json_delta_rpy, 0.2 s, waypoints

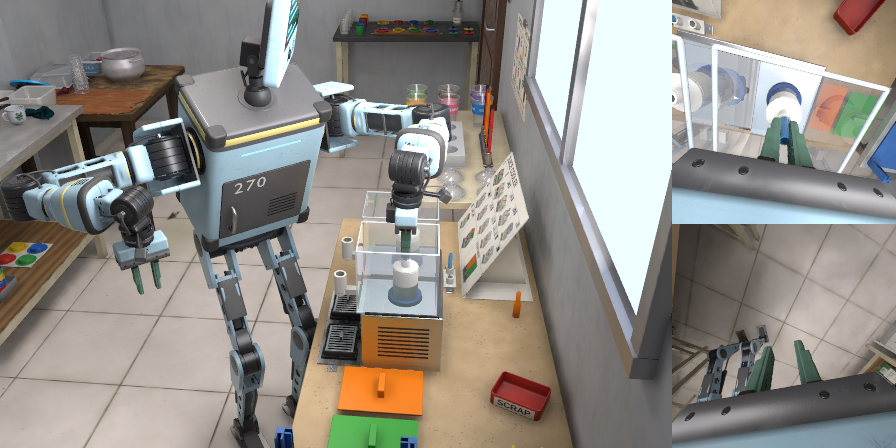R 300 -404 241, 0 0 -100, 0 -100 0, 29. L 576 123 296, 0 -1 -100, 78 -63 1, 11. Base. Camera 1612 -660 1109, -75 44 -50, 52 86 -3

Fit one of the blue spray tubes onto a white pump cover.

{"right": {"position": {"x": -0.2, "y": -0.1, "z": 0.1}}, "left": {"position": {"x": 0.0, "y": 0.0, "z": -1.0}, "rotation": {"roll": 0.0, "pitch": 0.1, "yaw": 0.0}, "grip": 0.23}, "base": {"forward": 0.1, "left": -0.1, "turn_left": 0.0}}
